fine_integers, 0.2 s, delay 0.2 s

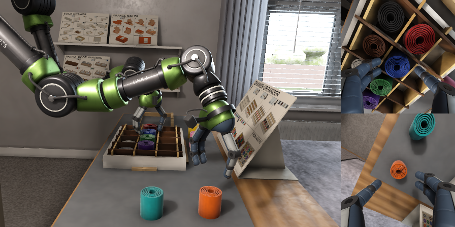R 718 -342 137, 0 0 -100, -60 80 0, 72, tips 0 -45 145, 12 44 147, -12 44 147. L 543 97 84, -1 0 -100, 86 51 -1, 71, tips 0 44 145, 12 -44 147, -12 -43 146. Base. Camera 607 -985 415, 1 97 -24, 100 0 4
71817,-34249,13656,-9974,29769,5,7167,0,-4470,14508,1151,4424,14676,-1151,4390,14688,54251,9664,8417,-15462,-27269,105,7103,0,4448,14482,1152,-4394,14660,-1151,-4336,14622,0,0,0

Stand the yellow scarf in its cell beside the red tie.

71810,-34255,13663,-9975,29771,-3,7194,0,-4496,14509,1151,4459,14677,-1152,4377,14688,58211,12589,10743,-14139,-28024,37,7198,0,4546,14582,1151,-4468,14650,-1152,-4378,14622,10,4,2
